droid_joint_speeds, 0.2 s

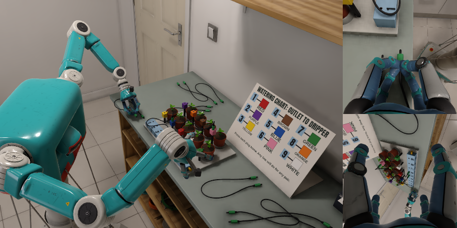R joints 77 39 -25 74 85 -90 -125, 603 -138 249, 25 60 -76, -96 24 -12, 126, tips 0 -73 123, 72 0 123, 0 72 123, -72 0 123. L joints 57 121 -92 135 153 -19 50, 312 376 41, 42 -56 -72, -25 -83 50, 1, tips 0 5 118, 6 0 118, 0 -9 120, -10 0 120. Torso joints 365. Base. Camera 604 -938 1003, -6 81 -59, 100 8 0

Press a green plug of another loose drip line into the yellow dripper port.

[0.00, 0.00, 0.00, 0.00, 0.00, 0.00, 0.00, 0.00, 0.000, 0.000, 0.000, 0.000, 0.000, 0.000, 0.000, 0.000, 0.000, 0.000, 0.000, 0.000, -0.04, 0.10, 0.29, 0.02, -0.13, -0.14, 0.33, 1.00, 0.000, 0.000, 0.000, -0.009, 0.000, -0.003, 0.000, 0.000, 0.000, 0.000, 0.000, 0.000, 0.000, 0.000, 0.000, 0.00]
